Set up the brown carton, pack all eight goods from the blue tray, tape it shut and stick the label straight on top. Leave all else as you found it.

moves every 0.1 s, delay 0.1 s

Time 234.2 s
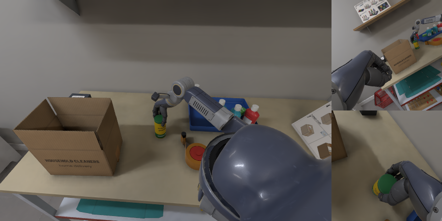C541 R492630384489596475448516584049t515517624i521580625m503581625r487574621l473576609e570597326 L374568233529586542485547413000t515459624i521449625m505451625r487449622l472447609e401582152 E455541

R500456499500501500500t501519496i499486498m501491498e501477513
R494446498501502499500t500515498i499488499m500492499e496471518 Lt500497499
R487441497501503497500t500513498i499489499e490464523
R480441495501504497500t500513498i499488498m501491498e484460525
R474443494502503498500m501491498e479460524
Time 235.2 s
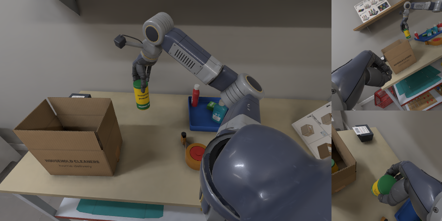C541 R472578381492598481455514588050t515514624i521578625m504580625r487574621l473575609e554562346 L374569233529586541485547413000t515458624i521449625m505450625r487449622l472447609e401583152 E455541

R454462485505498502500e459473507
R451468483505497503500e457482505
R448476481505497504500e455487503
R446485479504497505500e457489500
R445494477503497504500t502519497i500488498e457493497
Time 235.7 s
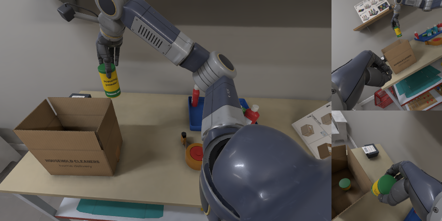C541 R445559373488599488451504587050t515514624i521578625m504580625r487574621l473575609e531549349 L375569233529586541485547413000t515458624i522449626m505450625r487449622l472447609e401583152 E455541

R446503476501497503500e453500495
R447510475499498502500
R448518475498499501500
R451524476497499500500
R455531477495500499500e462510487
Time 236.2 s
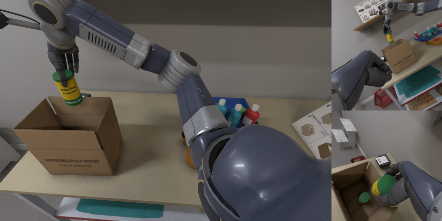C541 R415562360485598488447502585050t515514624i522578625m504580625r487574621l473575609e507548346 L375568233529586542485547413000t515458624i522449626m505450625r487449622l472447609e401582152 E455541

R460537479494500498500e466511486
R470545484493500498500
R480552490493501498500 Lt501497499
R491551496496501499500
R499547499
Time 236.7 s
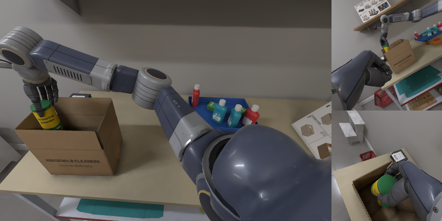C541 R395585350489597476448514584050t515514624i522578625m504580625r487574621l473575609e490558340 L375569233529586542485547413000t515458624i522449626m505450625r487449622l472447609e402583152 E455541

R503544501e505524502
R503544500e504522501
R502544500e504521500
R502544500
R502539500 Lt500498499
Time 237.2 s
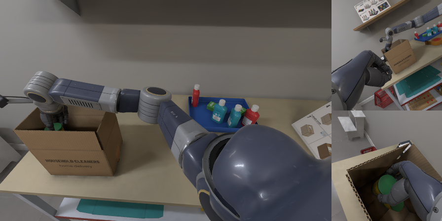C541 R394611349489596476448515584050t515514624i522578625m504580625r487574621l473575609e492572340 L375569233529586542485547413000t515458624i522449626m505450625r487449622l472447609e402583152 E455541

R502534500
R502524500 Lt501497499
R502514499 Li499503499
R502507499
R502503500
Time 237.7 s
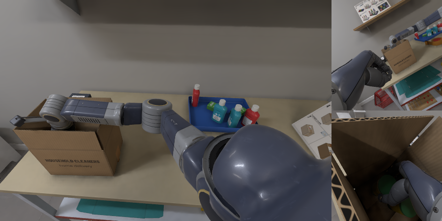C541 R394628349489596475448515584050t515514624i522578625m504580625r487574621l473575609e493581339 L375568233529586542485547413000t515459624i522449625m505450625r487449622l472447609e402582152 E455541

R502502500
Rt500521496i499487498 Lt500497499
hold
hold
R503502500t500516498i499490499m500493499
Rt500505500i500497500m500498500
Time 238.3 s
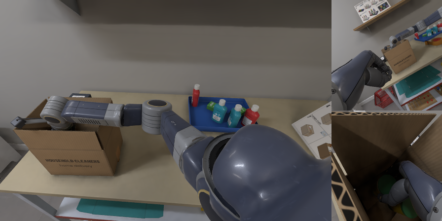C541 R394629349488596476448515584050t517514624i522578625m504580625r487574621l473575609e493581339 L375568233529586542485547413000t515459624i521449626m505450625r487449622l472447609e401583152 E455541

Rt500499500i500501500m500501500r500501500l500501500
Rt500498500i500502500m500502500r500503500l500503500
R502502500t500497500i500503500m500503500r500504500l500504500
Rt500496500i500504500m500504500r500505500l500505500
Rt499493500i499508500m500507500r500512500l500513500
Ri499506500m500505500r500511500
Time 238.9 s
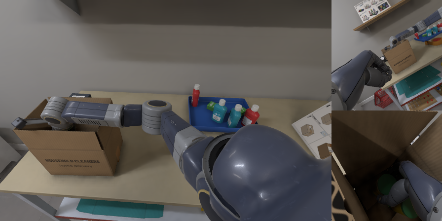C541 R394629349489596476448515584059t517509624i522583626m504584625r487579621l473581609e493581339 L375568233529586542485547413000t515459624i521449626m505450625r487449622l472447609e401582152 E455541

Rt499497500
hold
R502497500t499500500
R502485500e498490502 Lt501498499
R502470500e497481504
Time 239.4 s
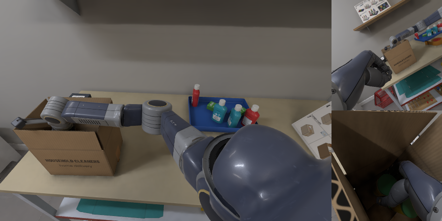C541 R394628349489596475448515584068t515505624i521588626m504588625r487589621l473589609e493581339 L375568233529586542485547413000t515459624i521449626m505450625r487449622l472447609e401582152 E455541

R501456500
R502448500
R508443500500499499500
R516442502501499499500e505470506
R528447505502499499500
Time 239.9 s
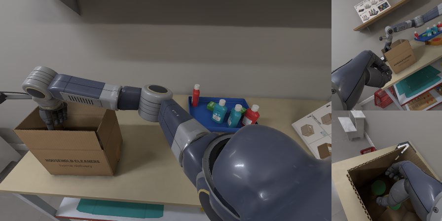C541 R396602349489596476448515584068t515505624i521588626m504588625r487589621l473589609e493569341 L375568233529586542485547413000t515459623i521449625m505451625r487449622l472447609e402582152 E455541

R540454508502499498500
R550464511501499498500
R555473512501499499500t500504500i500496500m500496500r500495500l499498500
R558480513501499499500t500505500m500495500l499497500e545495512
R560485514501499498500t500505500i500495500m500495500r500495500l499498500e547496509
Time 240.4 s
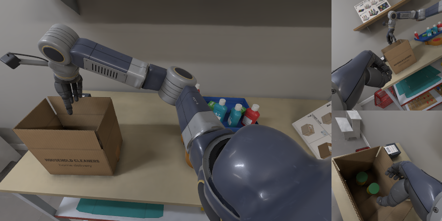C541 R417582354491597479447513584066t515506624i521587626m504587625r487587621l473588610e508559348 L375568233529586542485547413000t515459623i521449625m505451625r487449622l472447609e401582152 E455541

R561490515501500498500t500505500i500496500m500496500r500497500l499501499e550502506 Le500500501
R561495515t500505500m500498500l499501498e551506502
R561498517500501499500t501516498i500492499m500496499
R561500518t500504500i500497500m500498500r500499500
R560502519500501499500t500496500i500501500m499500500
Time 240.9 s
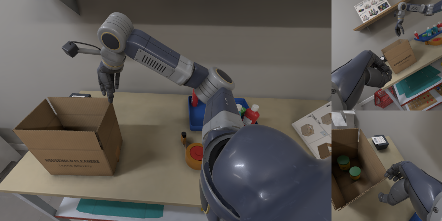C541 R452577363493598482448512584044t516520624i521578625m504580625r487582621l473583609e536561350 L375568233529586542485547413000t515459623i521449625m505451625r487449622l472447609e401583152 E455541

R559504521500502498500m500501500e544511488
R558506523500502498500m500501500e542511485
R556508525500502499500i500501500e538514483
R555511526499503499500e534515482
R555512527499504499500e530511482
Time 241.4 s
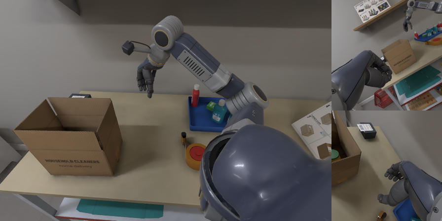C541 R484582376495598482451513586053t515513624i521580625m504581625r487581621l472584609e560569343 L374569233529586542485547413000t515459623i521449625m505451625r487449622l472447609e401583152 E455541

R554513528499505499500
R554515527498505498500
R554515525498505498500
R555515523498504498500e518505484
R557514519499504498500e518502484
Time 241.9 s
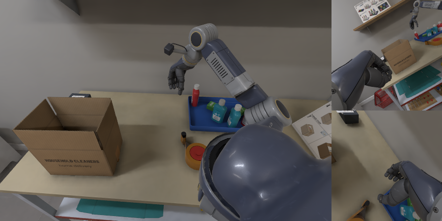C541 R513589391495598479459518590053t515513624i521580625m504581625r487581621l472584609e574576333 L374568233529586542485547413000t515459623i521449625m505451625r487449622l472447609e401583152 E455541

R558512516498504498500e515501486
R559511513498503498500e513501487
R560509510499503498500e513499487
R561509508499503497500e512497488
R561507506498502497500
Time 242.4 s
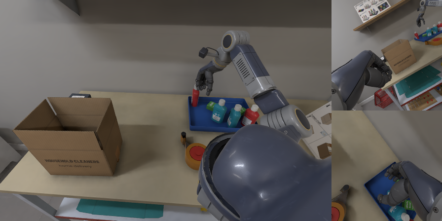C541 R546596398497597475466522591053t515513624i521580625m504581625r487581621l472584609e582576325 L374568233529586542485547413000t515459623i521449625m505451625r487449622l472447609e401583152 E455541

R561507504498502497500
R561507503498502497500
R561507502498502497500
R561507501498502497500
R560509500498501496500e501484502
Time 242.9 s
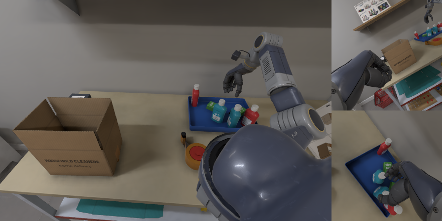C541 R579600401501596471470528591053t515513624i521581625m504581625r487581621l472584609e586573322 L374568233529586542485547413000t515459623i521449625m505451625r487449622l472447609e400583152 E455541

R559511499498501495500e498483505 Lt501497499
R554516499498502494500e494487509
R547522499497502494500e488488515
R530516500498501495500
R511505500499500497500
